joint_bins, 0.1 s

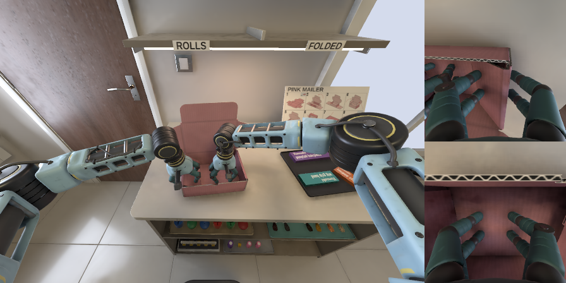R joints 100 16 -116 85 -77 69 147, 489 -45 18, 0 0 -100, -12 99 0, 40, tips 19 -27 131, 19 28 131, -19 28 131, -19 -27 131. L joints 76 42 -81 114 73 -83 -13, 457 96 60, 18 -13 -97, -10 98 -15, 43, tips 18 29 132, 19 -30 131, -19 -27 131, -19 29 131. Torso joints 618. Base. Head 0 41. Camera 135 0 526, 75 0 -66, 0 -100 0

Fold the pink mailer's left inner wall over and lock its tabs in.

128 128 128 128 128 128 128 92 128 128 128 128 128 128 128 128 128 128 128 128 127 127 127 127 126 128 129 60 128 127 128 128 129 128 128 130 127 128 126 128 128 128 128 128 128 128
